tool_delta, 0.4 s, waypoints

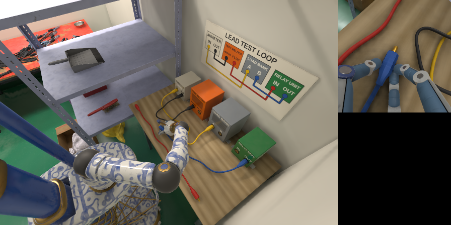R -70 889 552, -41 77 50, 77 0 64, 17, tips 0 -35 147, 6 3 148, -7 3 148. Base. Camera 1708, -4 79 61, 100 5 0

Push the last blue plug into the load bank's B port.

R502500498500500500508t500529488i466481469m534481469 B500500500
